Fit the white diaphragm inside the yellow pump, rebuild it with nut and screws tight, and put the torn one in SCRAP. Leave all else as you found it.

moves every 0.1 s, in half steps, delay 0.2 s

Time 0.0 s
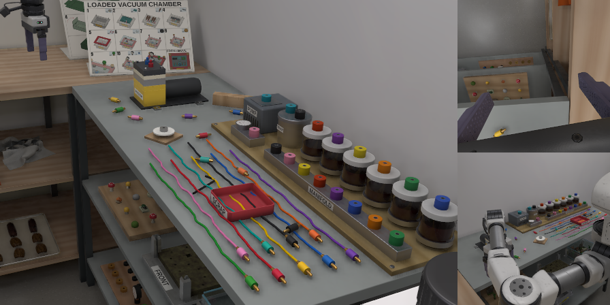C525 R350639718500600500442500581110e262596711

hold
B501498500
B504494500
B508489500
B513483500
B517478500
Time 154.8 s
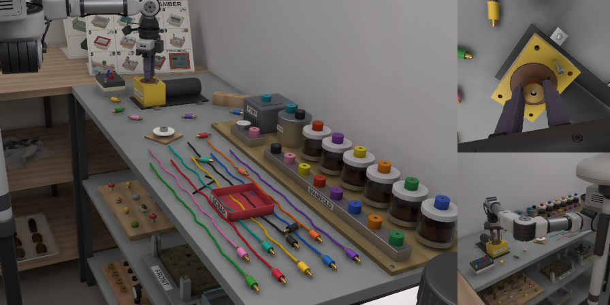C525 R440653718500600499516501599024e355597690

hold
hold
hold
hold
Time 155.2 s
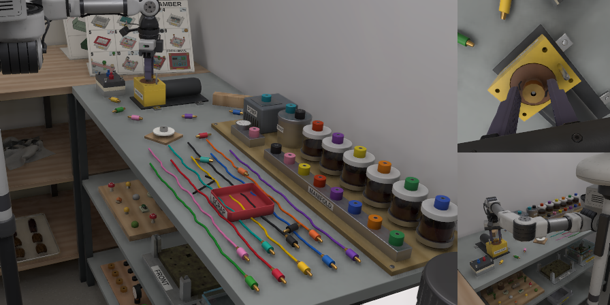C525 R440653718500600499502501600035e355597690

R500500500500538500500
R500500500500578500500
R500500500500600500500
R500500500500608500500e502510501
R500500500500610500500
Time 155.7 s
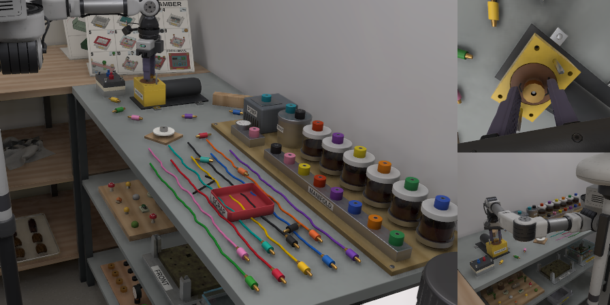C525 R440653718500600499530501595035e355597690

R500500500500610500500
R500500500500612500500
R500500500500612500500
R500500500500612500500
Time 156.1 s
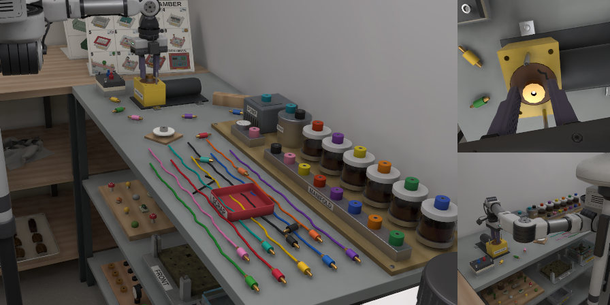C525 R440653718500600499590501543035e355599690

R500500500500612500500
R500500500500610500500e502510501
R500500500500610500500
R500500500500612500500
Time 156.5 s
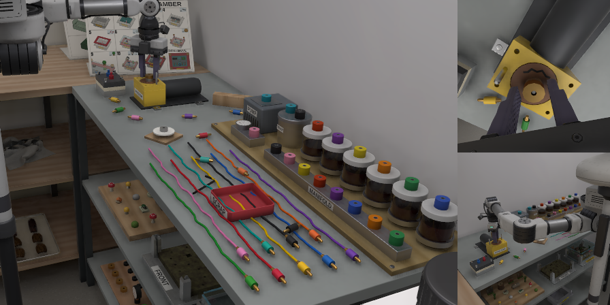C525 R440653718500600499592500461035e356599690

R499500502500612500500
R500500500500612500500
R500500500500610500500
R500500500500610500500
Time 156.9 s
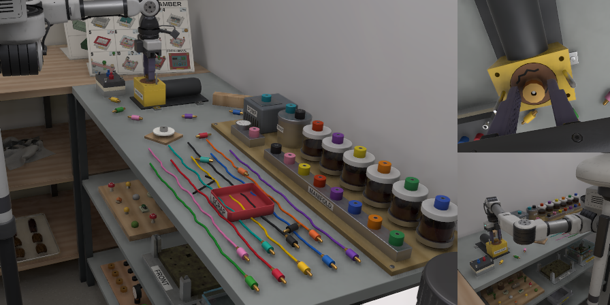C525 R440653718500600500533500406035e355601690

R500500500500612500500
R500500500500612500500
R500500500499612502500
R500500500499612502500e502508501
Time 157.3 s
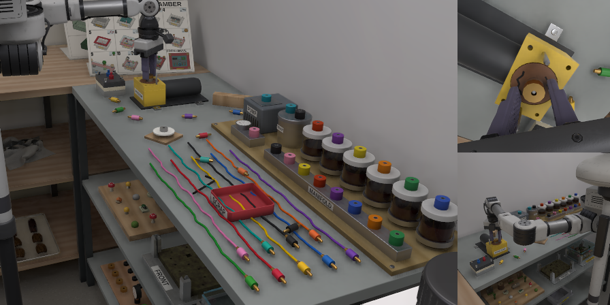C525 R440653718500600500444500417035e355601690

R500500500500610500500
R500502500500610500500
R500502500500606500465
R500500500500584500500
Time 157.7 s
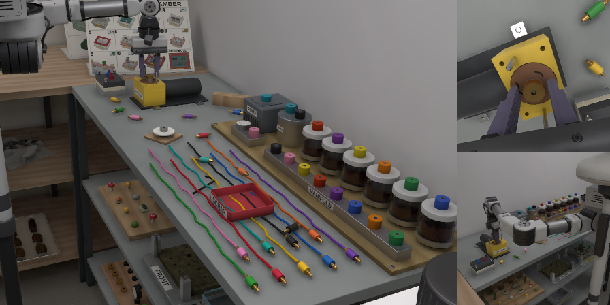C525 R440653718500600499403500476035e356602690

R500498500500554500500
R500498500500516500500
R500500500500480500500
R500500500500438500500
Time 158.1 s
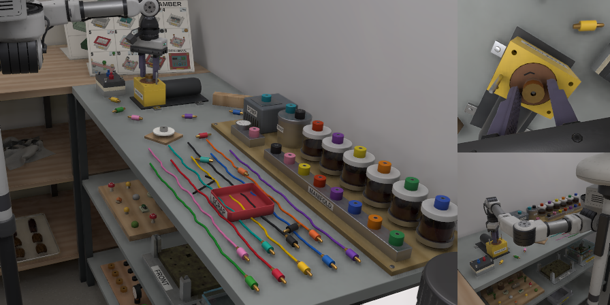C525 R440653718500600499407500537028e355602690

R500500500500408500500e500502500
R500500500500396500500
R500500500500394500500
R500500500500392500500
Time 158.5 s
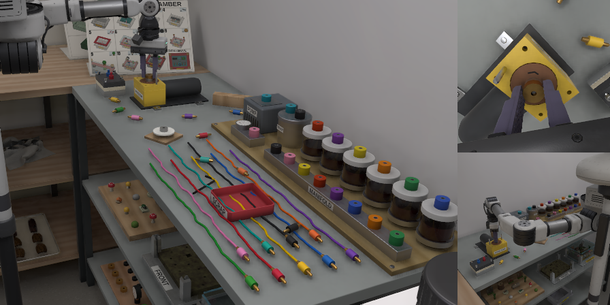C525 R440653718500600499400500498025e355602690

R500500500500392500500
R500500500500392500500e500500500
R500500500500394500500
R500500500500394500500
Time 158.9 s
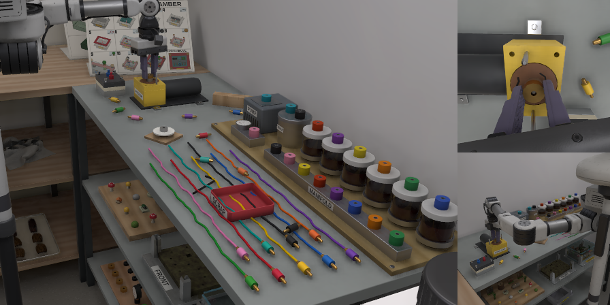C525 R440653718500600499432500427025e355601690

R500500500500392500500
R500500500500392500500
R500500500500394500500e502504501
R500500500500394500500
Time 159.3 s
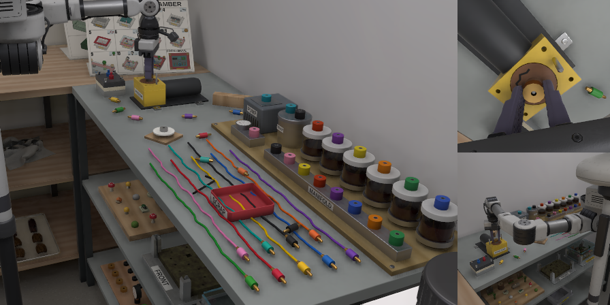C525 R440653718500600499505499400025e356601690

R500500500500392500500
R500500500500392500500
R500500500500394500500
R500500500500394500500
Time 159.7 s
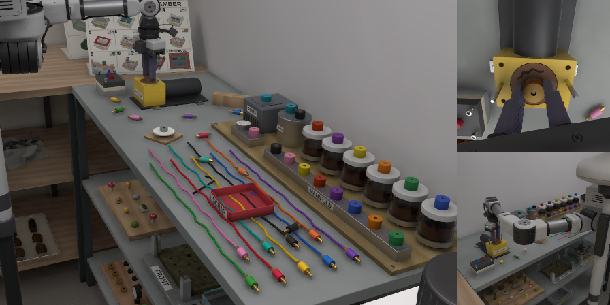C525 R440653718500600499582500442025e356600690

R500500500500392500500
R500500500500392500500
R500500500500392500500
R499500502500394500500
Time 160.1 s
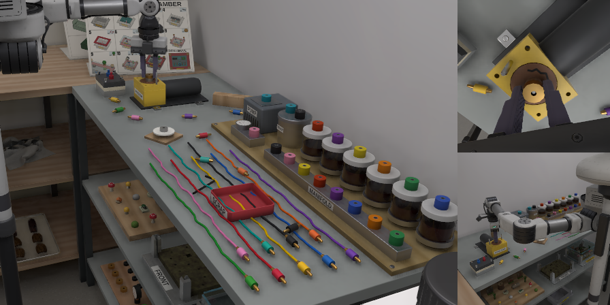C525 R440653718500600499600500509025e355599690

R499500502500394500500e500500500
R500500500500392500500
R500500500500396500510
R500500500500418500500
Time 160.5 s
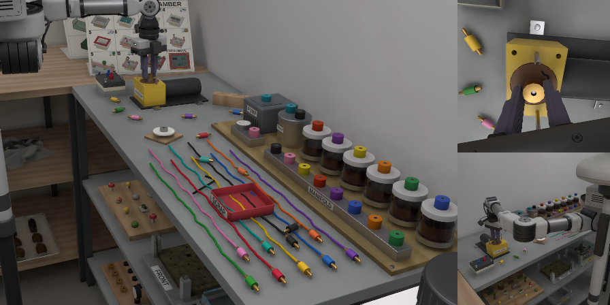C525 R440653718500600499563501577025e355598690

R499500502500444500500
R499500502500472500500
hold
hold
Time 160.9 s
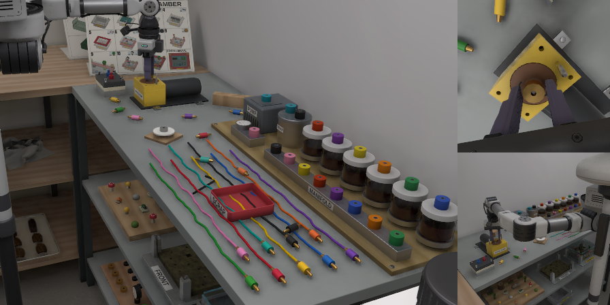C525 R440653718500600499507501600035e355597690

R501500498500500500500
hold
hold
hold
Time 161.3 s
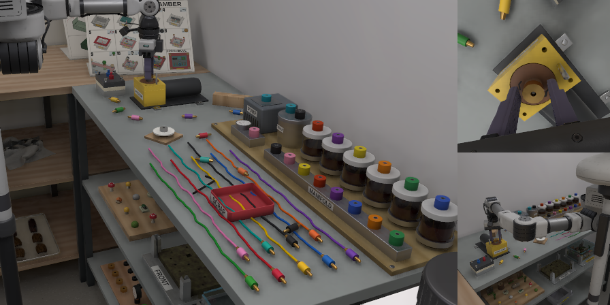C525 R440653718500600499503501600035e355597690

R500500500500538500500
R500500500500578500500
R500500500500598500500
R500500500500606500500e502510501
R500500500500610500500
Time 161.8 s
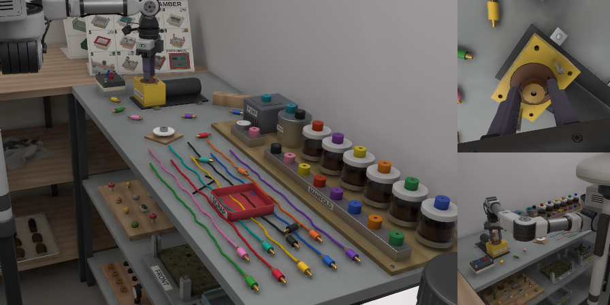C525 R440653718500600499531501595035e355597690

R500500500500612500500
R500498500500612500500
R500500500500612500500
R500500500500612500500
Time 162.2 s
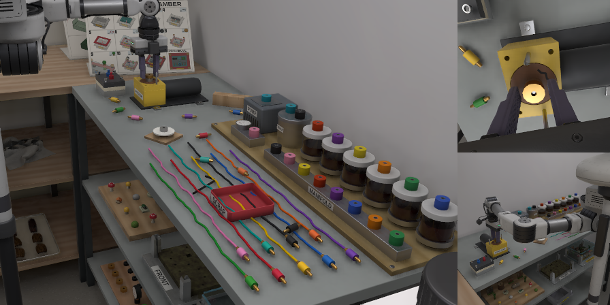C525 R440653718500600499594501533035e356599690

R500500500500612500500
R500500500500612500500e502512501
R500502500500610500500
R500502500500610500500
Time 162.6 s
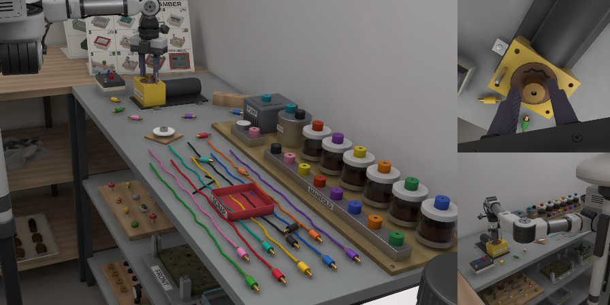C525 R440653718500600499592500462035e356599690

R500498500500612500500
R500498500500612500500
R500500500500612500500
R500500500500610500500
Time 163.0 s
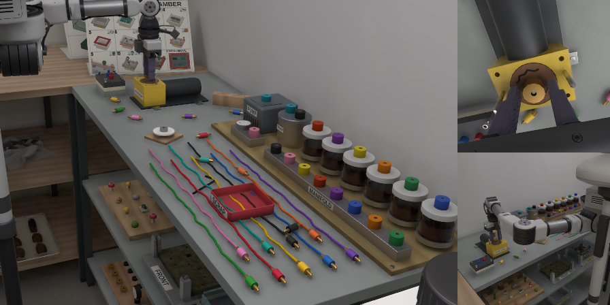C525 R440653718500600500534500406035e356601690

R500500500500610500500
R500500500500612500500
R500500500500612500500
R500500500499612502500
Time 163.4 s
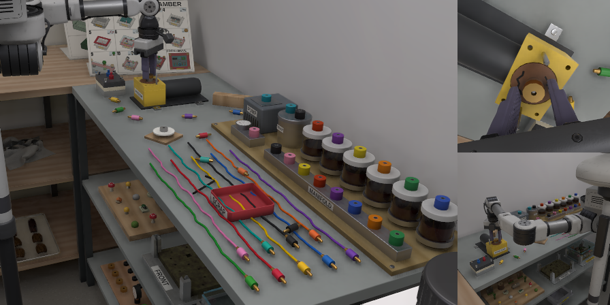C525 R440653718500600500453500412035e355601690

R500500500499612502500
R500500500500610500500
R500500500500606500465e499510502
R500500500500584500500
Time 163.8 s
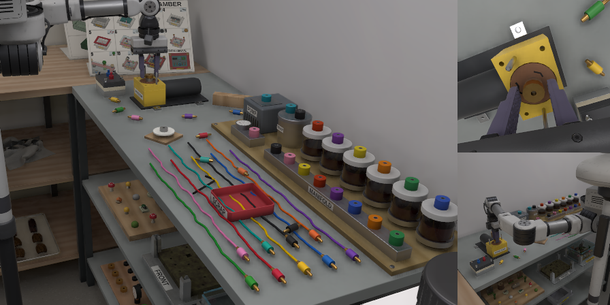C525 R440653718500600499403499476035e356601690

R500502500500552500500
R500504500500508500500
R500500500500470500500
R499498502500432500500
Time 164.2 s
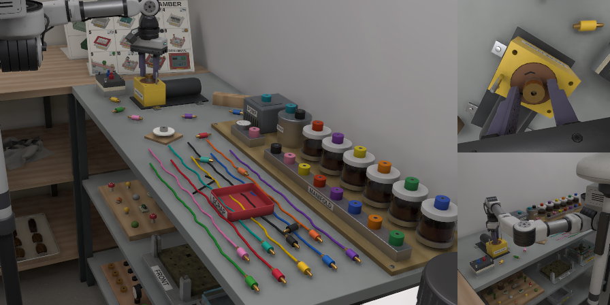C525 R440653718500600499407500537031e355603690

R499498502500402500500
R500498500500390500500
R500498500500388500500
R500498500500388500500
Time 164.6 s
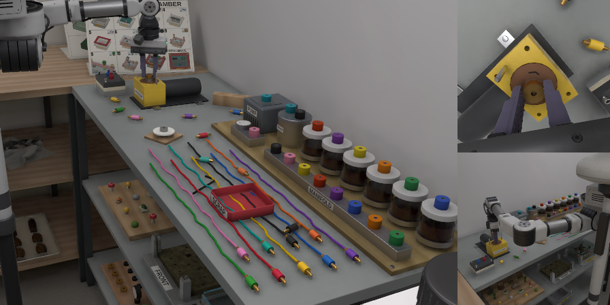C525 R440653718500600499400500492025e355602690

R499498502500388500500
R499498502500388500500
R499496502500388500500
R500496500500388500500
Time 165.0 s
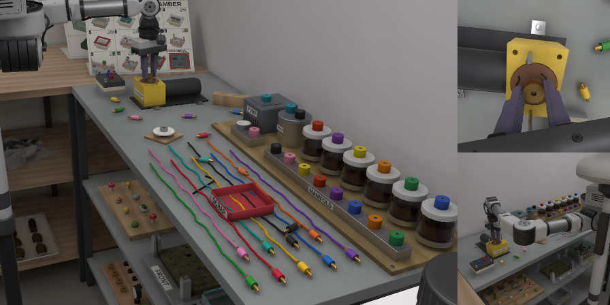C525 R440653718500600499439499421025e356601690

R500496500500390500500e498500499
R499496502500390500500
R499496502500388500500
R500496500500388500500
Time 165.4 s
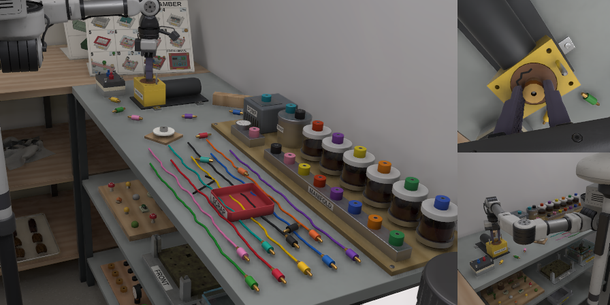C525 R440653718500600499518499402025e356601690

R500496500500388500500
R500496500500388500500
R500496500500388500500e500496500
R500494500500388500500
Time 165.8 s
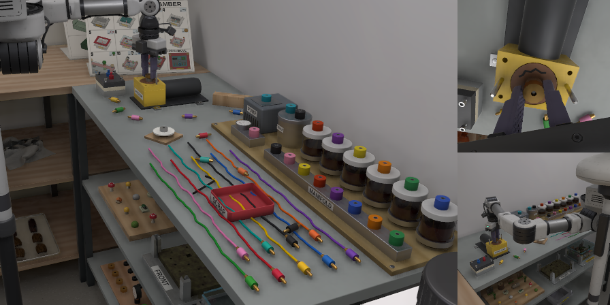C525 R440653718500600499585500447025e356600690

R500494500500390500500
R500494500500390500500
R500494500500388500500e498496499
R500500500500388500500
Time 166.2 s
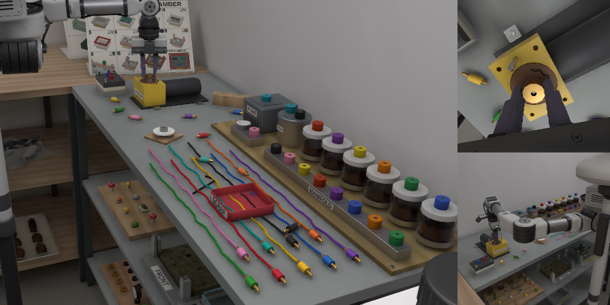C525 R440653718500600499596500528025e355598690

R500502500500390500500
R498500499500398500500
R498498499500410500500
R500500500500446500500
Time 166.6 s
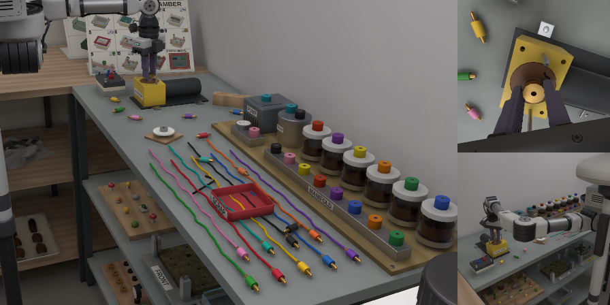C525 R440653718500600499544501590025e355597690

R502500501500482500500
hold
hold
R500488500
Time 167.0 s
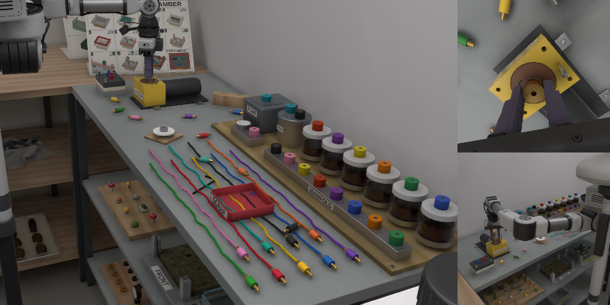C525 R440652718500600500503500600025e355596690

R498474499500504500500
R493454496500510500500
R482442491500516500500e483480493
R462452478499522502500
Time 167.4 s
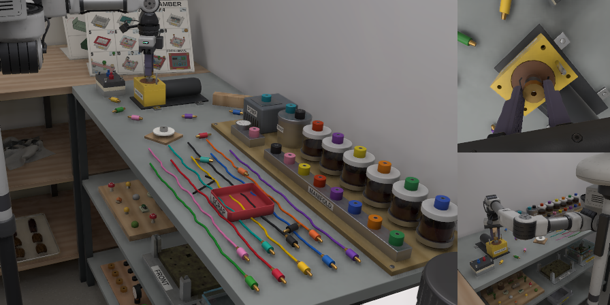C525 R440650718500600500504500600025e355594690

R439470466499524502500
R421486457500526500500
R410496451498528499500
R410508451497528501500
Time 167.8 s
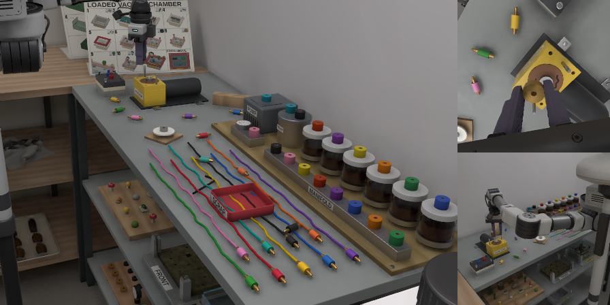C525 R432640714500600500519500598025e347591687

R416520454499526502500e421522457
R433544463499526502500
R452568475498526499500
R475588487498526499500
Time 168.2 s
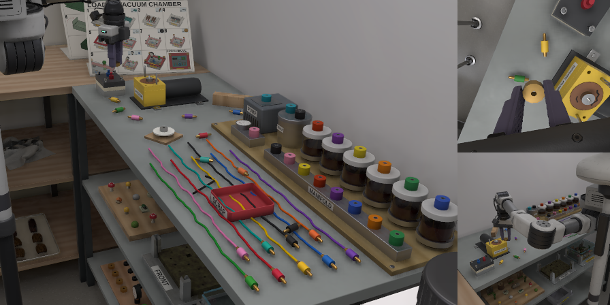C525 R413641703500600500539500592025e328593678

R491598495500528500500
R499598497502528501500
R500586500502524501500
R500560500500514500500
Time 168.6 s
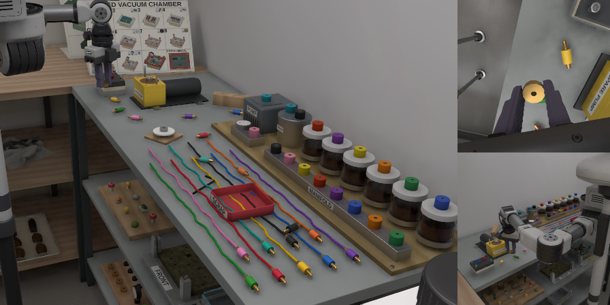C525 R406659700500600499557501582025e321603674

R500536500500506500500
R500522500e503520499
R500514500e503518499
R500508500e500504500
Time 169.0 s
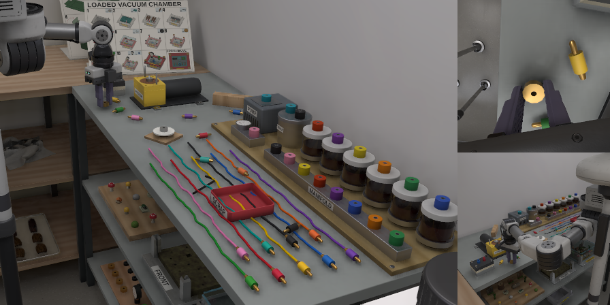C525 R406673700500600499566501575025e321610674

hold
hold
hold
R500502500500500500510
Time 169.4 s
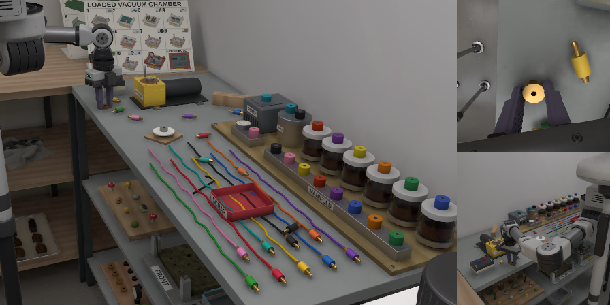C525 R407675700500600499566500575025e321611674

R500500500
hold
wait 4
R500482500
R500460500
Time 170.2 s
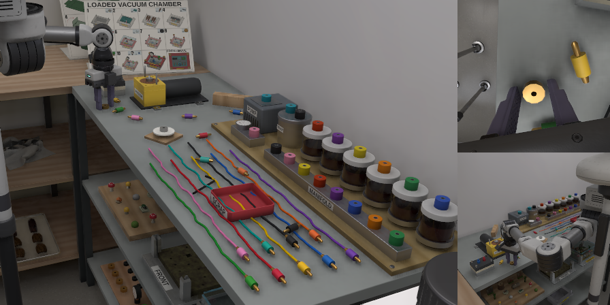C525 R407675700500600499566500575035e321611673

R500434500
R500414500
R502400501
R507400504
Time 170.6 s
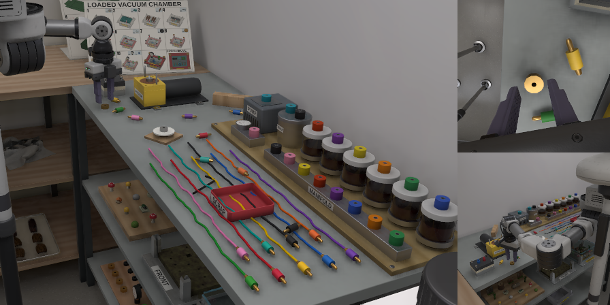C525 R407667700500600500566500575035e321607674

R523412512
R541430521
R561456534e561484538
R579478543e578492545
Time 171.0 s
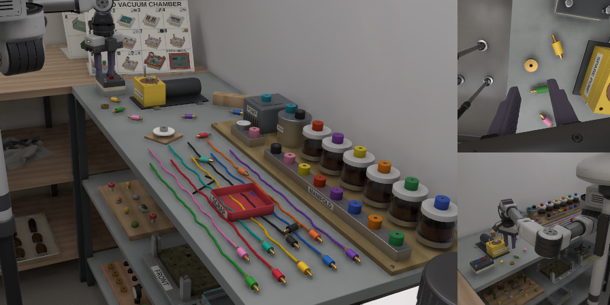C525 R409646701500600500566500575035e324596675

R588492548
R587500550
R581512544
R567524537
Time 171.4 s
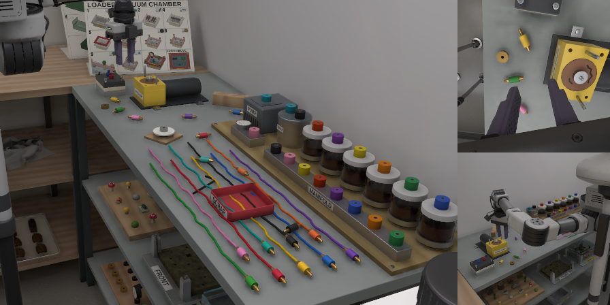C525 R424639710500600499566501575035e340592684

R545544526
R524562515
R508558506
R501542503
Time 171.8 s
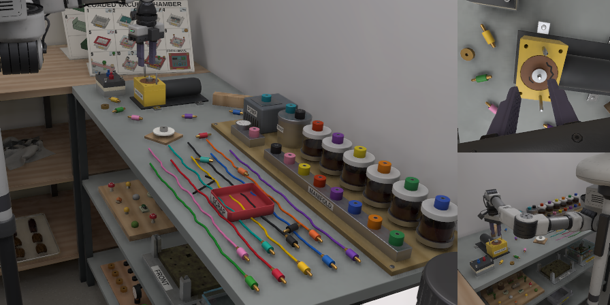C525 R439646718499600499566501575035e356596690

R498530499
R500524500
R500514500
hold
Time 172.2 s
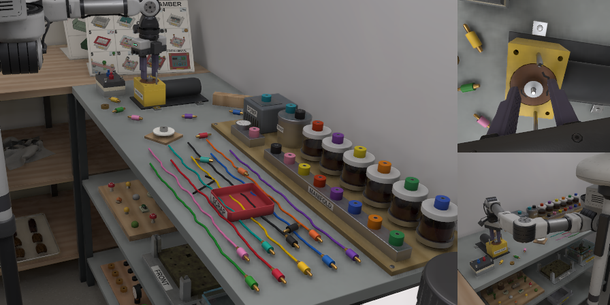C525 R440654718500600499566501575035e355599690

hold
R500500500500500500494
hold
hold
hold
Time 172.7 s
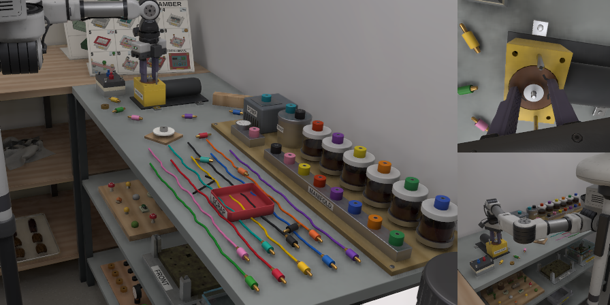C525 R440656718500600499566501575035e355600690

R500500500500500500494
hold
R500500500500500500494
hold
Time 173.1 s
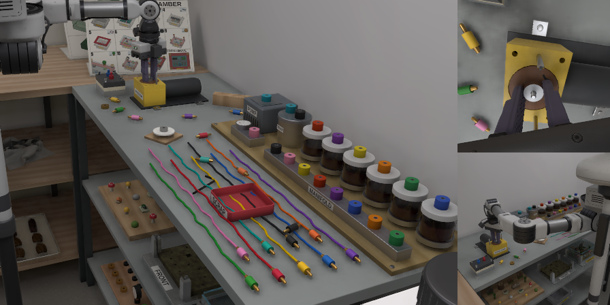C525 R440656718500600499566501575024e355600690

hold
hold
R500488500500500500494
R500478500
R500472500
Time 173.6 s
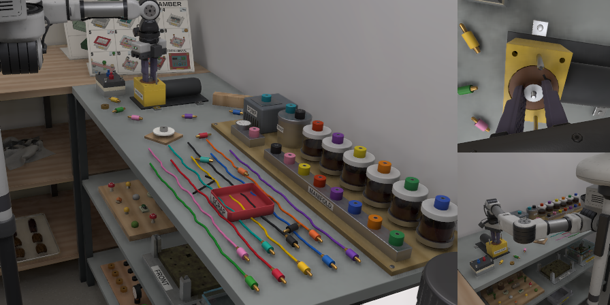C525 R440656718500600499566501575022e355600690

R500468500500502500500
R500454496500506500500
R500442487500512500500
R501450464500514500500e493482496
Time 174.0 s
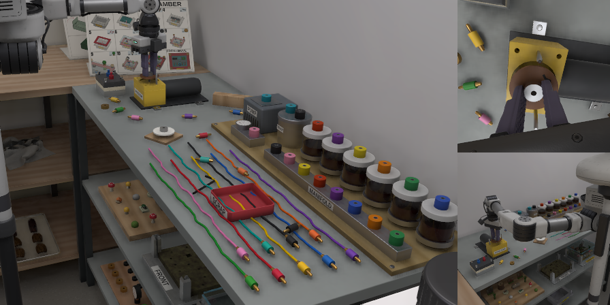C525 R440650718500600499567501574022e356597690

R499466441500514500500e488492496
R499484419500518500500
R501494403498520499500
R499498398498520499500
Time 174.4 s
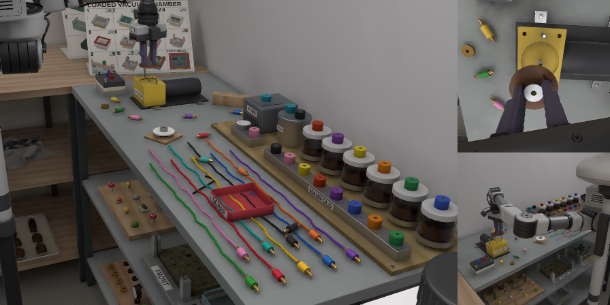C525 R440640711500600500574500568022e354592689

R500500396497520501500
R502500397497520501500
R502502397498520499500
R501510399498520499500
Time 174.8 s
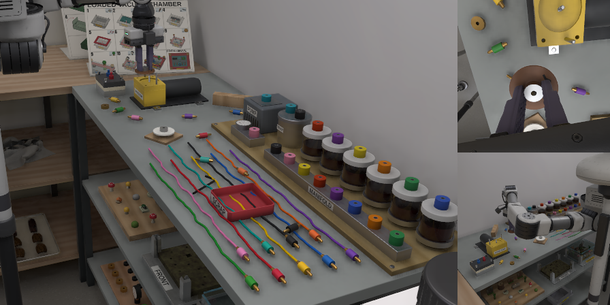C525 R440639689500600500583500556022e351592688

R500522405500520500500
R501544428500520500500e516526508
R500568453497518501500
R499588475497518501500
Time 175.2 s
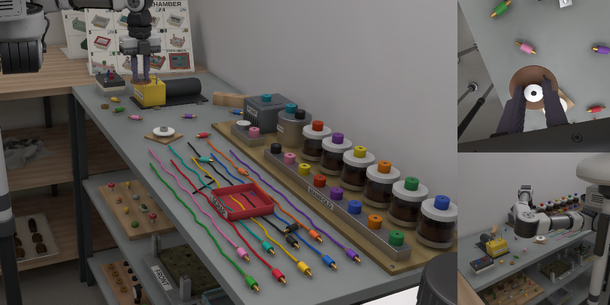C525 R440642668500600500590500543022e353591688

R500596491500520500500
R499592497501518498500
R498580499501516498500
R500556500500510500500
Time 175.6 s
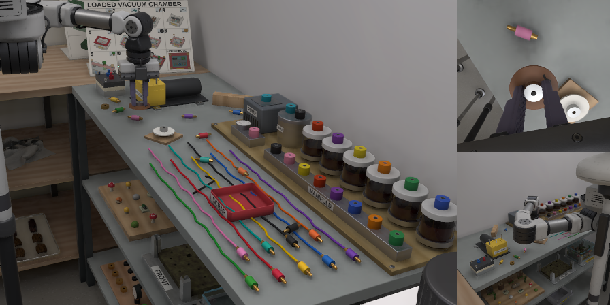C525 R440659661500600499596501529022e355601690

R500532500500504500500
R500520500
R499516502
hold
